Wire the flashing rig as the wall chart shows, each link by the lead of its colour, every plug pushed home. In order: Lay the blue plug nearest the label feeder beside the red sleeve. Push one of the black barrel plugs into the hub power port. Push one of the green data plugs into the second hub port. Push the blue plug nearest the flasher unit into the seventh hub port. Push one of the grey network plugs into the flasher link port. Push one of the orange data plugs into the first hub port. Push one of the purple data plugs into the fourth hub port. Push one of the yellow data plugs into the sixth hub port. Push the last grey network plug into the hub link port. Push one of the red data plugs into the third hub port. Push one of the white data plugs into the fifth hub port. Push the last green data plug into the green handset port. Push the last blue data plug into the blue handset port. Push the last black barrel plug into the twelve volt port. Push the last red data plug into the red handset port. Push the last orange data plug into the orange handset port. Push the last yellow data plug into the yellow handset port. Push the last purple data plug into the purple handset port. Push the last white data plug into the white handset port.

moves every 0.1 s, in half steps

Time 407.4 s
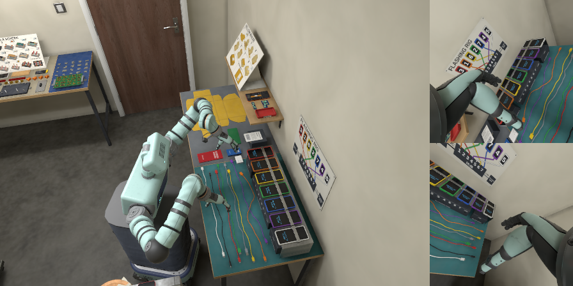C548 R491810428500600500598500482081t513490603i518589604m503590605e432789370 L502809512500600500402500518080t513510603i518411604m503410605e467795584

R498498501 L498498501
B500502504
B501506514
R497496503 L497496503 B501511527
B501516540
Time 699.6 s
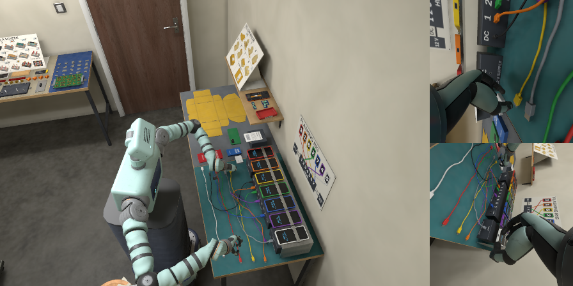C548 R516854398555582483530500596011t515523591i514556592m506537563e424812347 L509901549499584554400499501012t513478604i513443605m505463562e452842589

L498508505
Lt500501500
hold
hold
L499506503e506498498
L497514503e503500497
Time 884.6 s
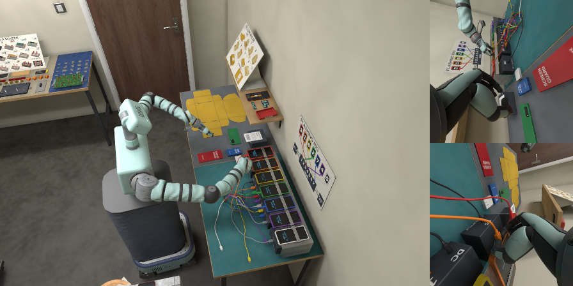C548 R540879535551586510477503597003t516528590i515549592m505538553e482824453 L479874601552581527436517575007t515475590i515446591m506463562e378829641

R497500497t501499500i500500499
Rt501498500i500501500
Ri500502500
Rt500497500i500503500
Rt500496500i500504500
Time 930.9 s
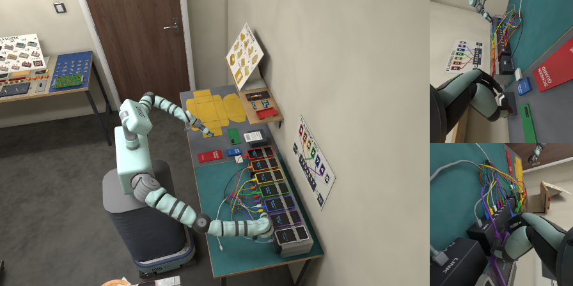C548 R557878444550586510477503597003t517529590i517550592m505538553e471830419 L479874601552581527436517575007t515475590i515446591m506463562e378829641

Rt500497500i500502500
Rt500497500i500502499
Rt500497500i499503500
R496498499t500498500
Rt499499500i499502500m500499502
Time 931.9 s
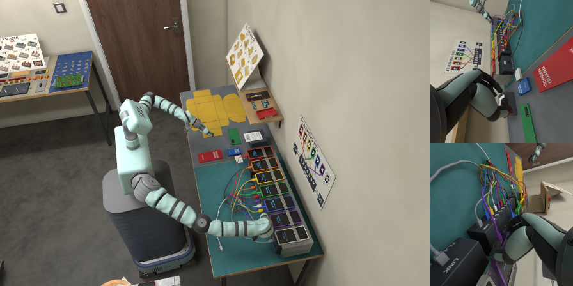C548 R557879443550586510477503597009t515524590i515554592m505537559e471830419 L479874601552581527436517575007t515475590i515446591m506463562e378829641

hold
R496492499m500500501
R491484499
R486474496500502500500
R479462495500506500500m500500501
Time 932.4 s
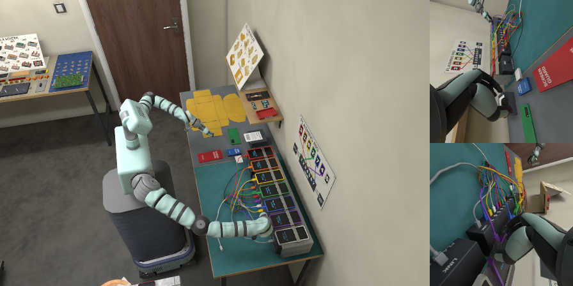C548 R556876443550586509477503597009t515524590i515554592m505537562e469830416 L479874601552581527436517575007t515475590i515446591m506463562e378829641

R466448493502510499500e465478438
R455440493502514499500
R447444489499520498500
R443456489501526497500t500499500i500501500
R442474487501530497500
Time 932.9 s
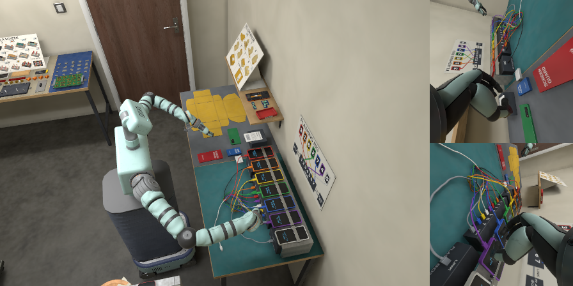C548 R544863440553585499495504600009t515524590i515555592m505537562e455821396 L478874600553581527436517575007t515475590i515446591m506463562e378829641

R444490486501532497500
R446502485501534497500
R445508483499534498500t500499500i500501500
R445510483499534498500
R446510485501534497500
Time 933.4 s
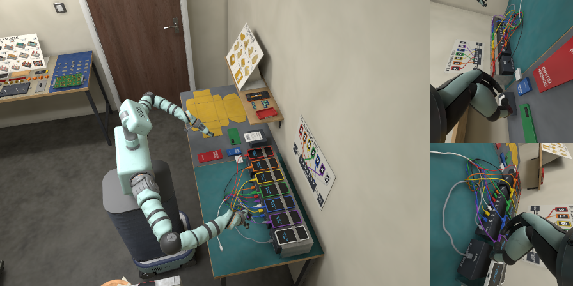C548 R529864435552583481528505596011t515523590i515556592m505537562e441807385 L479874600552581527436517575007t515475590i515446591m506463562e378829641

R446510485501534497500
R446512485499534498500t500499500
R448514485499534498500
R448514485499536498500i500501500
R450520484499536498500
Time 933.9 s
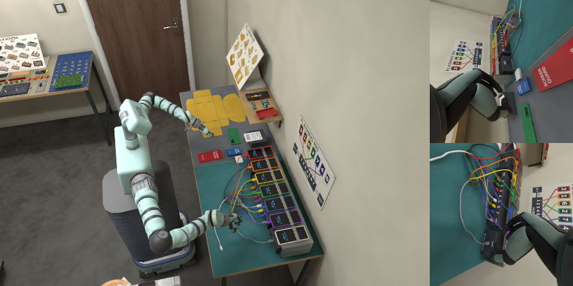C548 R514868431545582465557504582012t515522590i515557592m505537562e433798383 L478874601552581527436517575007t515475590i515446591m506463562e378829641

R452530485499536496500
R454540485499536496500
R454546485499536496500
R455550486499536496500
R455552486499536498500
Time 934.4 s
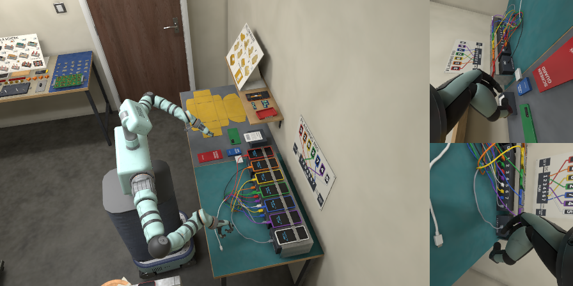C548 R501880426534580450582502558012t515522590i515557592m505537562e431808381 L479874601552581527436517575007t515475590i515446591m506463562e378829641

R459554487499534498500
R465554491499530496500e492578503
R474556492497526499500
R483554495497520499500
R490550497499514498500
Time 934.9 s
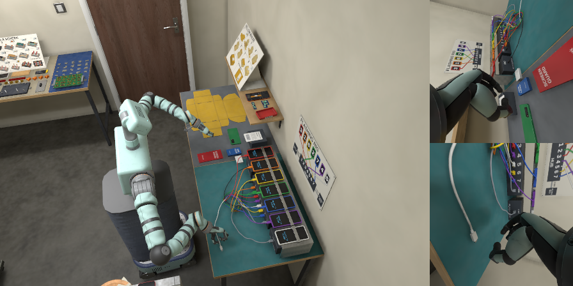C548 R493896423521579442594500534012t515522590i515557592m505537562e429829382 L478874601552581527436517575007t515475590i515446591m506463562e378829641

R496542499500508500500
R498528501500506500500
R498514501
R498506501
hold
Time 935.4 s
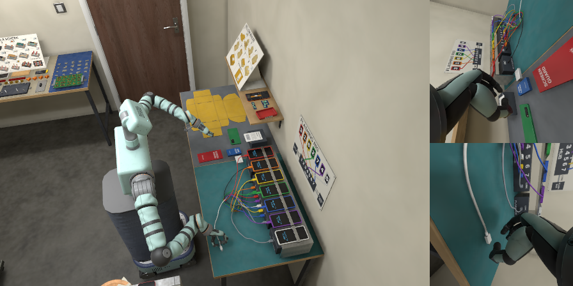C548 R493903423518579441596500529012t515522590i515557592m505537562e427837384 L479874601552581527436517575007t515475590i515446591m506463562e378829641

hold
R497496499
hold
R498498501e476528504
Re448560510
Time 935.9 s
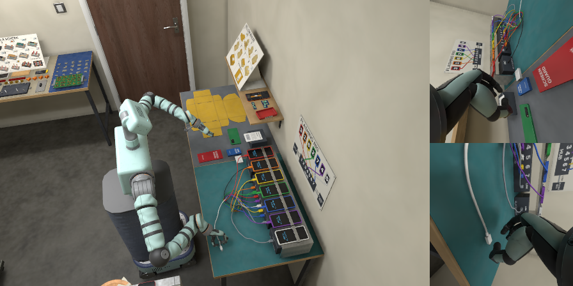C548 R493904424518579442596500529012t515522590i515557592m505537562e425839384 L479874601552581527436517575007t515475590i515446591m506463562e378829641

Re435576519
R499496498e432582531
Re434582542
Re436580553
Re440578564
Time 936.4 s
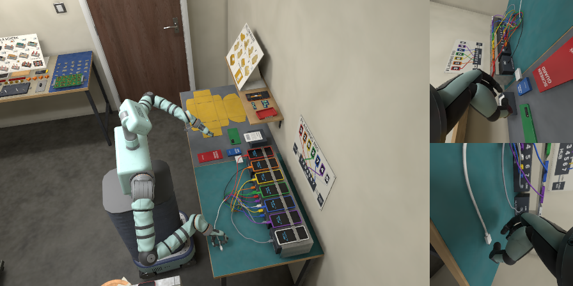C548 R493903423517580442596501529012t515522590i515557592m505537562e407861394 L478874601552581527436517575007t515475590i515446591m506463562e378829641

Re444576575
Re452570585
Re459562593
Re474540571
hold
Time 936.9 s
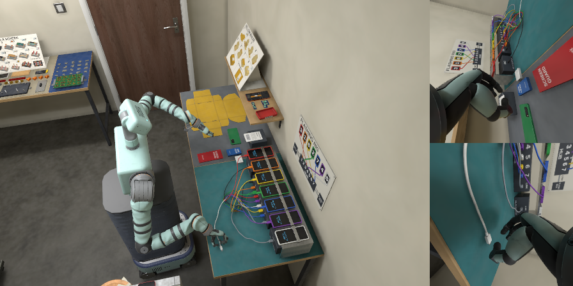C548 R492903423517579442596500529012t515522590i515557592m505537562e396878415 L478874601553581527436517575007t515475590i515446591m506463562e378829641

hold
R499500498499500498500
R499506498
R499516496
R499524496
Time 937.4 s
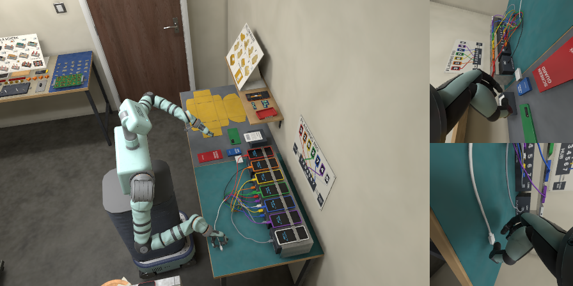C548 R493906423518579441596500529012t515522590i515557592m505537562e395878415 L478874601552581527436517575007t515475590i515446591m506463562e378829641

R499526496
R499520496
R499512496t500503500i500497500
R499504498501500497500t500505500i500495500
R497502499502500495500
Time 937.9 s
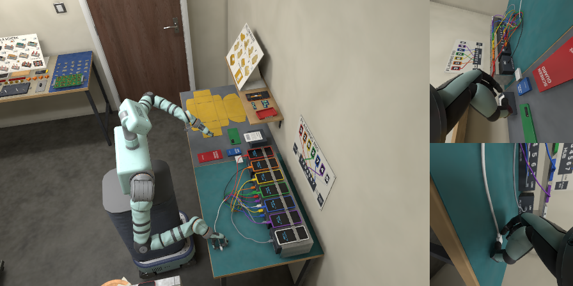C548 R493910423519579441596498529009t514525590i514555592m505537562e394878415 L478874601553581527436517575007t515475590i515446591m506463562e378829641

R497502499502500495500i501495500
Ri501494499
R497500497
Rt501502500i501494499
Ri501495500
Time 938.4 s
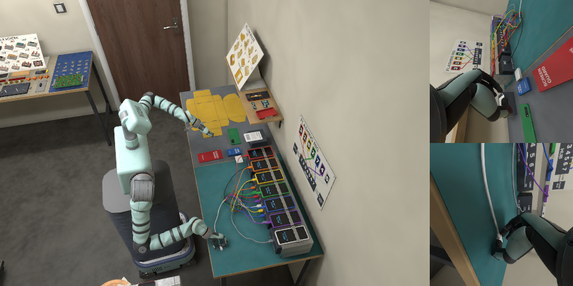C548 R493910423521579442596496529004t514527590i515550592m505537562e393877415 L478875601552581527436517575007t515475590i515446591m506463562e378829641

Rt500497500i500499500
Rt501504498i501494497m500500499
Rt501511494i502488493m500500497
Rt502516492i503485490
R497494499i503486491m500500497
R499490498t502516491i503484490m500500497
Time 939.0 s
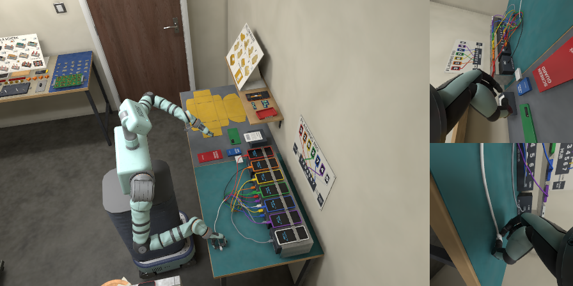C548 R493910422520579442596497529002t514528590i516549591m505537559e393877415 L478874601552581527436517575007t515475590i515446591m506463562e378829641

R499482498t502515493i503486492
R502472499t501510495i501489494m500500497
R508464499t501507497i501492496
R515458499m500500498
R523450498499500503500m500500498
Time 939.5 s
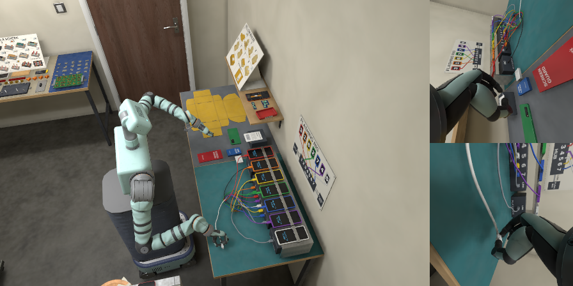C548 R495901422520579442596497529002t515528590i515549592m505537555e396878415 L478874601552581527436517575007t515475590i515446591m506463562e378829641

R528446496m500500498
R531444497
R531444497498500501500
R531444497m500501499
R529444498501500502500
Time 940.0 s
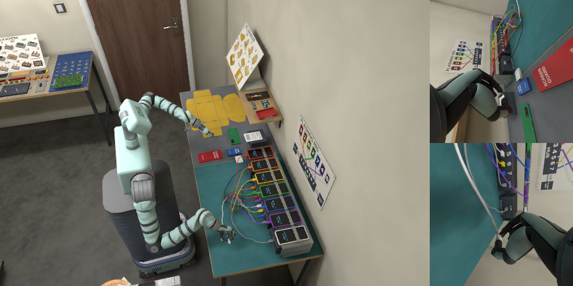C548 R504886422519579441596499529003t515528590i515549592m505538553e409878416 L478874601552581527436517575007t515475590i515446591m506463562e378829641

R528448496
R527454497498500501500
R518464498498500501500
R510476499
R504486499
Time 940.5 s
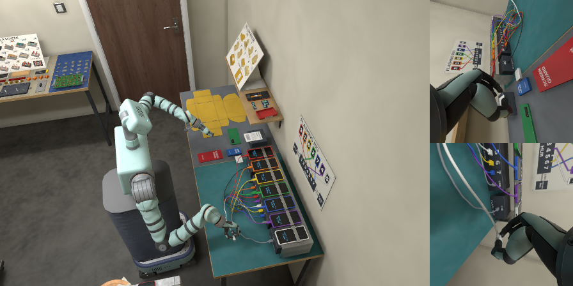C548 R510877421518579441596500529003t515528590i515549592m505538553e420877418 L479874601552581527436517575007t515475590i515446591m506463562e378829641

hold
hold
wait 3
R500500500
hold
hold
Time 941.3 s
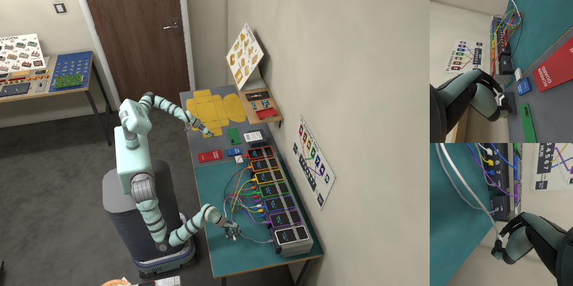C548 R510877421518579441596500529003t515528590i515549592m505538553e421877418 L478874601552581527436517575007t515475590i515446591m506463562e378829641

hold
B502498505
B506491519
B510484534
B513481541
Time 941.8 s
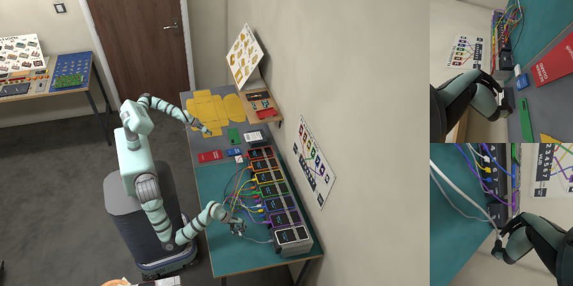C548 R520877428523579442593500536003t515528590i515549592m505538553e429877417 L475874604550581530430517570007t515475590i515446591m506463562e374829638

B511484535
B506491520
hold
hold
hold
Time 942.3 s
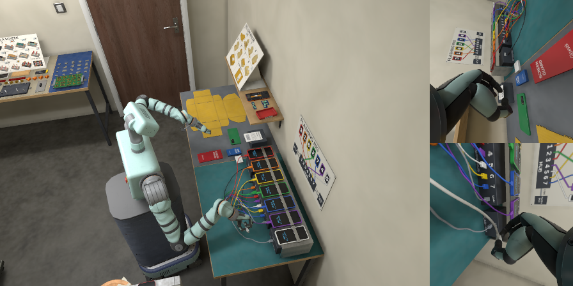C548 R527877433526579444591500541003t515528590i515549592m505538553e439877417 L473874606549581533427517566007t515475590i515446591m506463562e369828633

hold
hold
hold
hold
hold
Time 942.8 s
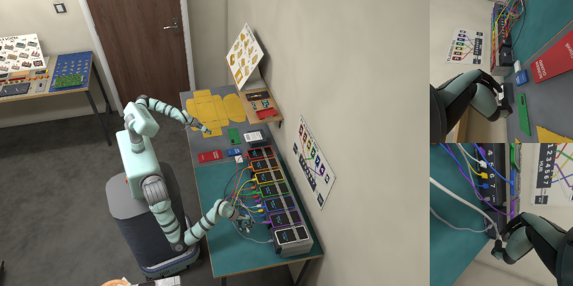C548 R528877432525579444591500541003t515528590i515549592m505538553e439877417 L474874606549581533427517566007t515475590i515446591m506463562e369829633

R501494497500498500500
R510496492500496500500
R521496486500494500500
R530494483500490500500
R533492480500488500500
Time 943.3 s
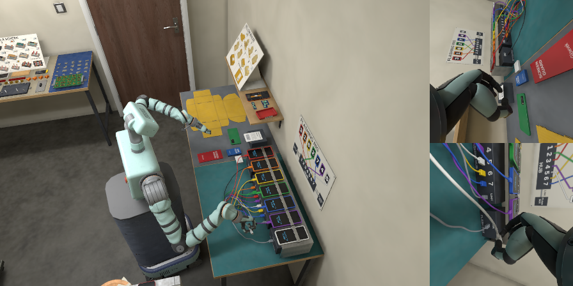C548 R533877429528579445589500546003t515528590i515549592m505538553e442874414 L474874606549581533427517566007t515475590i515446591m506463562e369829633

R535492479500488500500
R533492480499488498500
R531492480501486497500t501508496i502492495
R526494482502480499500
R520496484501476502500t500507497i501492496
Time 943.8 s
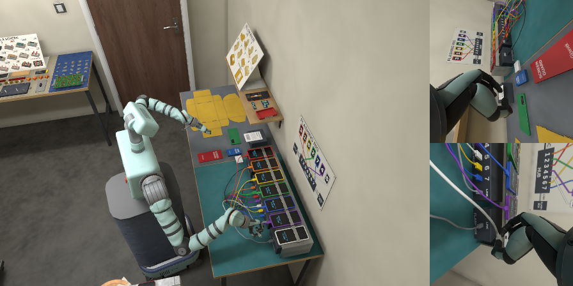C548 R542875425536579450580500560003t515528590i516549592m505538553e446868408 L474874606549581533427517566007t515475590i515446591m506463562e369829633

R515498488501470502500
R510498492501466502500
R508498493503464501500t501509496i502491495
R507498491503464501500t501511494i502489493
R507498491501464502500t502513493i503488492
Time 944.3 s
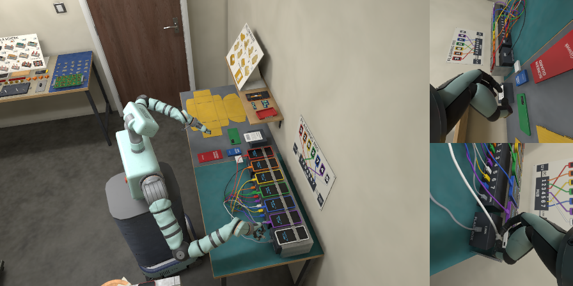C548 R546876423549580465557501582002t514528590i519548592m505538553e447860399 L474874606549581533427517566007t515475590i515446591m506463562e369829633

R508498493501464502500t502514492i501487491
R508500493503466501500t502512494i499489493
R510498492503466501500t502511494
R510498492501464502500t501507496i501493496m500500499
R508498493501464502500t501508496i502492496
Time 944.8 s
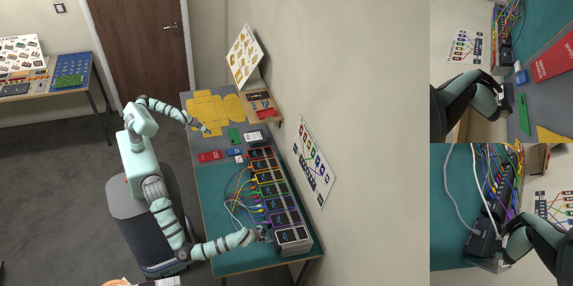C548 R549877421556581484526501597003t515528590i515548592m505538552e450854395 L474874606549581533427517566007t515475590i515446591m506463562e369829633

R508498493501464502500t501510495i502490494
R510500492501466502500t501508496i502492495
R510498492501466502500
R510498492501466502500i501493496
R511498494501468502500
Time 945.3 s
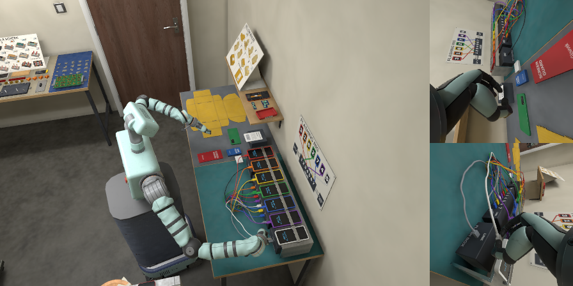C548 R553877420556582504492500600003t515528590i515548592m505538552e460849398 L474874606549581533427517566007t515475590i515446591m506463562e369829633

R514498497501474502500m500500501
R515500499498484501500
R515502501498492501500i502492496
R511500502i501493496
R508498504
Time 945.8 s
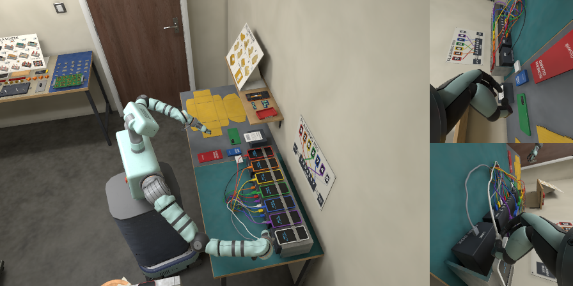C548 R557878420555583511481500598003t515528590i515548592m505538553e469845403 L474874606549581533427517566007t515475590i515446591m506463562e369829633

Rt500507497i501493496
hold
hold
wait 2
R498494501
hold
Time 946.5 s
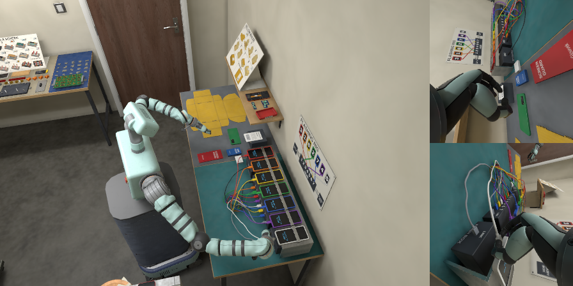C548 R557878420555583510481500598003t515528590i515549592m505538553e469845404 L474874606549581533427517566007t515475590i515446591m506463562e369829633

hold
hold
hold
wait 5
R503498501494496502500
R507498502491494503500
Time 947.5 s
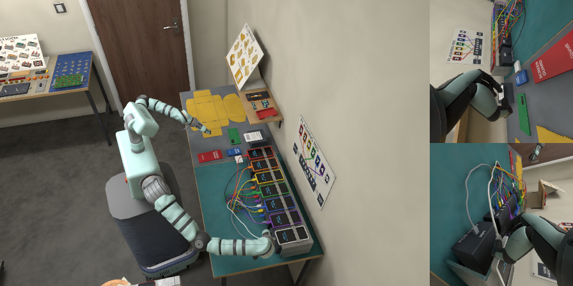C548 R558878420554584509479503598003t515528590i515549592m505538553e470844404 L474874606549581533427517566007t515475590i515446591m506463562e369829633

R504498501
R503498501
R503496501500498500500
R503496501
R505498502t500509495i502491495
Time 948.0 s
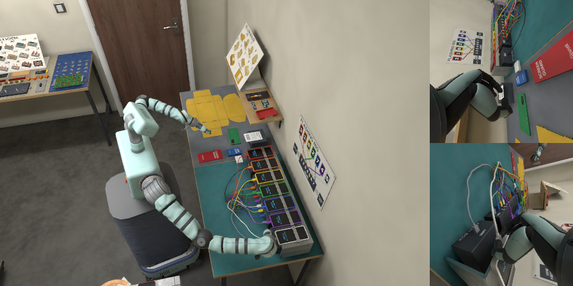C548 R559878421553584509478504597003t515528590i515548591m505538553e473842406 L474874606549581533427517566007t515475590i515446591m506463562e369829633

R505498502501498502500t500511494i502490494
Rt500513494i502488493
Rt501514493i503487492
Rt501516491i503485490
hold
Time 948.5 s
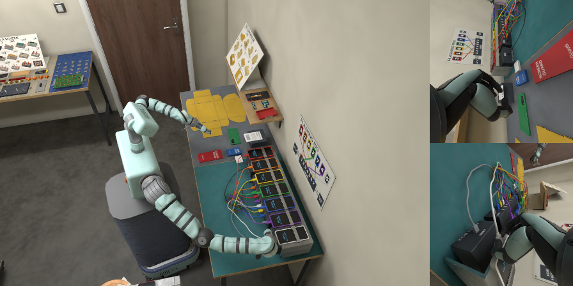C548 R560878421552585510477503597003t515528590i515548591m505538553e474841407 L474874606549581533427517566007t515475590i515446591m506463562e369829633

Rt501517491
hold
hold
R503498501
R504498501
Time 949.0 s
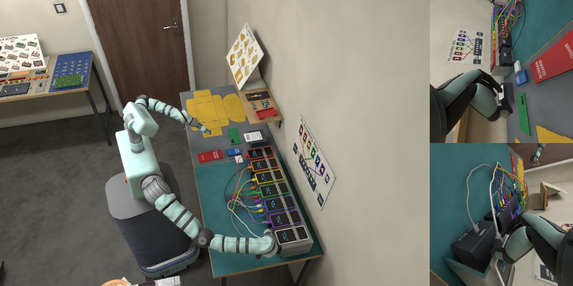C548 R560878421552585510477503597003t516528590i515548591m505538553e474841407 L474874606549581533427517566007t515475590i515446591m506463562e369829633

R505500502
R507500502
hold
R509500501
R509500501
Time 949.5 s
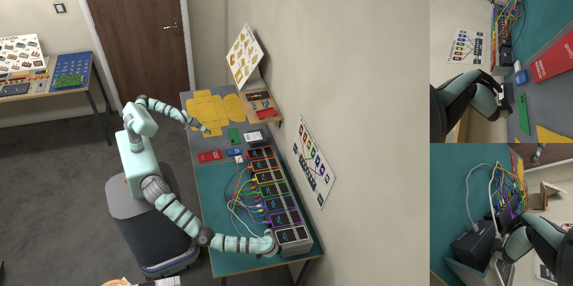C548 R560878421552585510477503597003t516528590i515549591m505538553e475841408 L473874606549581533427517566007t515475590i515446591m506463562e369829633

R509500501
R509500501
R509498501
hold
R507498502
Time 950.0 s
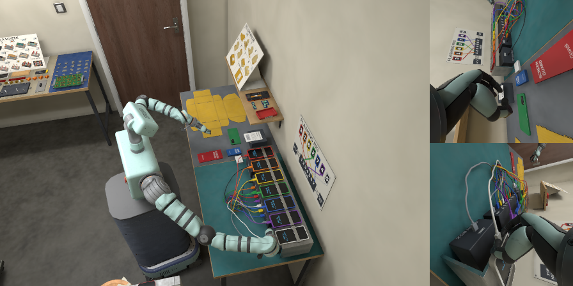C548 R562878421552585510477503597003t517528590i515549591m505538553e477840409 L473874606549581533427517566007t515475590i515446591m506463562e369829633

R509498501
hold
R506500500
hold
hold
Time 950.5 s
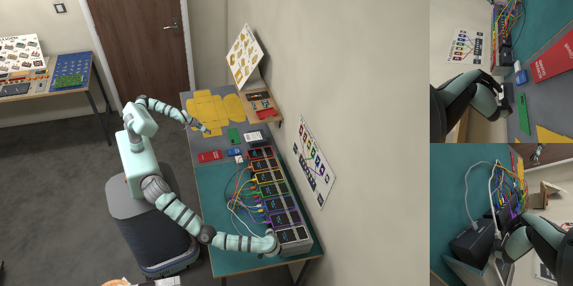C548 R562878421552585510477503597003t517528590i515549591m505538553e477839410 L473874606549581533427517566007t515475590i515446591m506463562e369829633

Rt498516490i503484489
hold
hold
R507502502
hold
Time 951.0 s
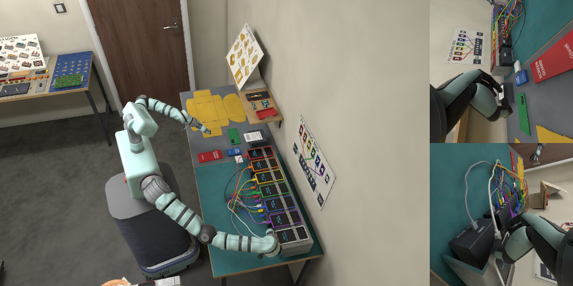C548 R562878421552585510477503597003t516528590i517548591m505538553e478839410 L473874606549581533427517566007t515475590i515446591m506463562e369829633

R507502502
hold
R509502501
hold
hold
R507502502
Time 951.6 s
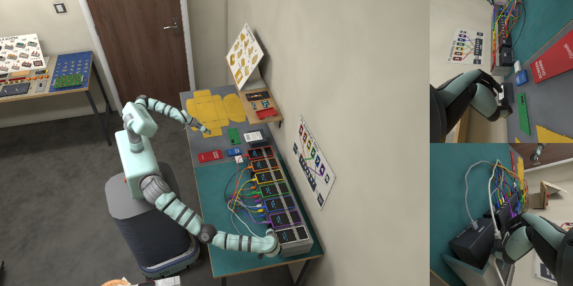C548 R562878421552585510477503597003t516528590i517549591m505538553e478839411 L473874606549581533427517566007t515475590i515446591m506463562e369829633

R507502502502500499500
hold
hold
hold
hold
R510504503
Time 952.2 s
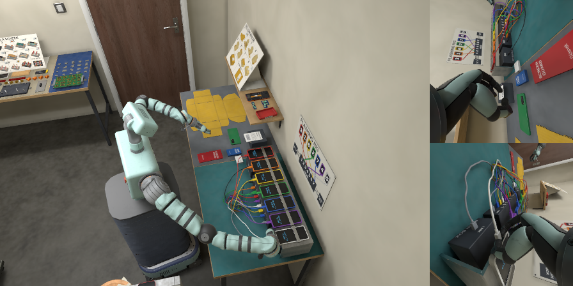C548 R562878421553584510477503597003t516528589i517549591m505538553e478839410 L473874606549581533427517566007t515475590i515446591m506463562e369829633

hold
hold
hold
hold
R501500502
R498496501t499513494i501488493
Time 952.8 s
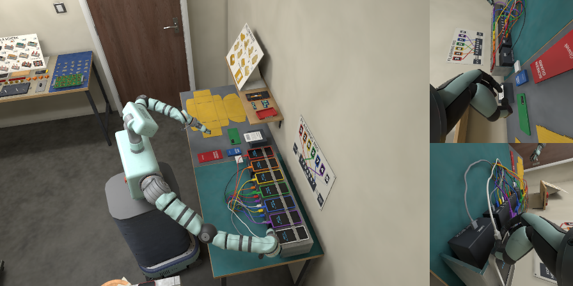C548 R563879421553584510477503597003t515528590i517548591m505538553e478839411 L473874606549581533427517566007t515475590i515446591m506463562e369829633

R496496501t500505498i500496498
Rt500499500i500501500
Rt500498500
Rt500498500i500502500
R498496501t500497500i500503500
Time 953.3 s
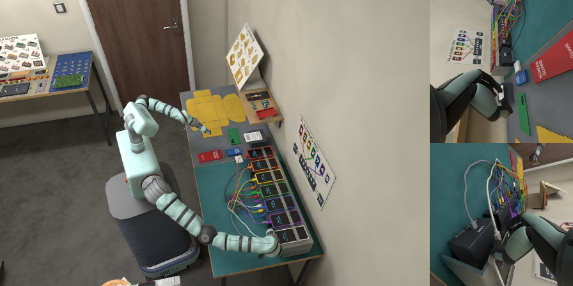C548 R563879422553584510477503597005t515526590i517550591m505538553e477840410 L474874606549581533427517566007t515475590i515446591m506463562e369829633

Rt500497500i500503500
Rt500498500i500503500m500499502
Rt499500500i499503500m500499505
hold
Rt499501501i498501501m500500505
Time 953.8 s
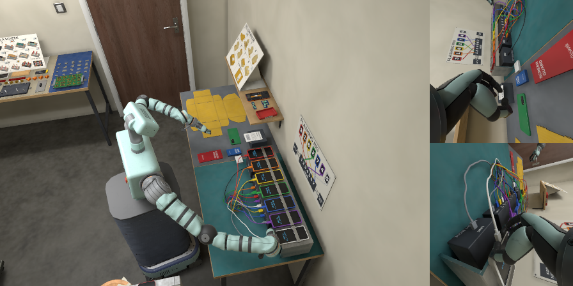C548 R563878422553584510477503597009t515524590i516554591m505537557e477840410 L474874606549581533427517566007t515475590i515446591m506463562e369829633

Rm500500505
Ri499500500
hold
R496492499m500500501
R493484498
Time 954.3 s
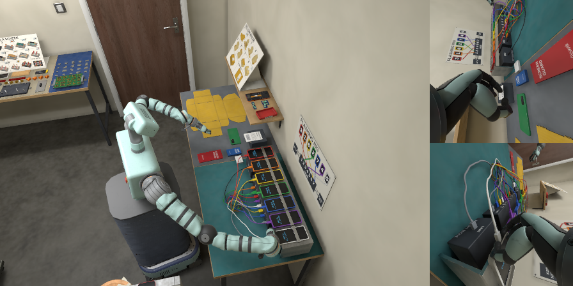C548 R563878421553584510477503597009t514524591i515555592m505537562e477840410 L474874606549581533427517566007t515475590i515446591m506463562e369829634

R486470496
R475458496
R462444494
R452434490500498500500t500497500i500503500
R442436487500492500500
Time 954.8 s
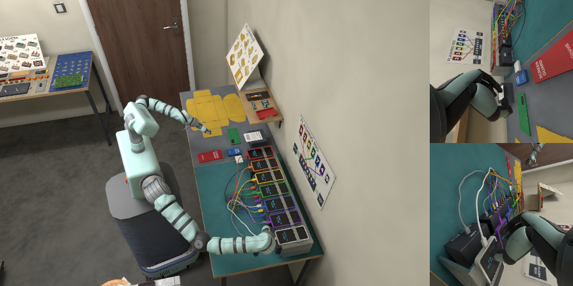C548 R555866420553584509477504597010t514524591i514555592m505537562e469839400 L474874606549581533427517566007t515475590i515446591m506463562e369829633

R436442487503488501500
R438456488503482501500t499493500i499507500
R443468489501478502500t500497500i500503500
R457478492501482502500t499493500i499507500
R470486494503488501500
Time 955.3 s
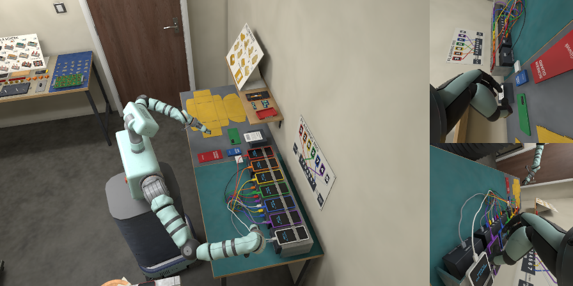C548 R540855417551584517462504593019t514517591i514562592m505537562e460835390 L474874606549581533427517566007t515475590i515446591m506463562e369829633

R484492497
R496494499500498500500
R498496501
hold
hold
